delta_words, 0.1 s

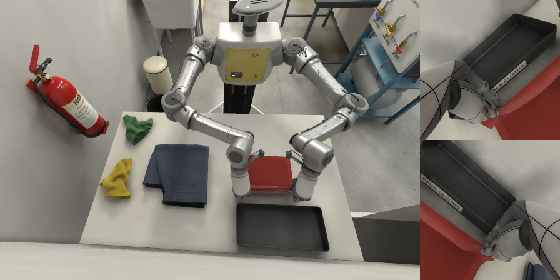R 101 841 225, 1 99 15, 6 15 -99, 0, tips 17 42 136, 18 57 136, 7 48 68, -11 46 60. L 309 841 213, 1 99 15, 20 -15 97, 0, tips 17 -40 135, 27 -55 136, 7 -56 136, -11 -51 131. Base. Camera 919, -4 87 49, 100 4 0

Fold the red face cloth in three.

R right 1 down 7 away 10 tipaway 6t503528488i504474488m500499500r500500500 L down 6 away 10 tipaway 7t503472489i495516493m499508496r500500500 B500500500
